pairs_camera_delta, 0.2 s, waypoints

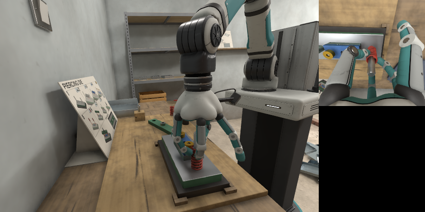R 93 106 358, 6 96 26, -66 24 -71, 24, tips 0 -20 146, 89 -29 145, 12 16 146, -12 16 145, -89 -29 145. Base. Camera 1112, -6 -96 -26

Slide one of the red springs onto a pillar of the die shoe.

position x=+0 y=+1 z=+0 grip=+2 thumb thumb_x=+0 thumb_y=-1 thumb_z=+0 index index_x=+0 index_y=+0 index_z=+0 middle middle_x=+0 middle_y=+1 middle_z=+0 ring ring_x=-1 ring_y=+1 ring_z=+0 little little_x=+0 little_y=+0 little_z=+0 | base forward=+0 left=+0 turn_left=+0.0
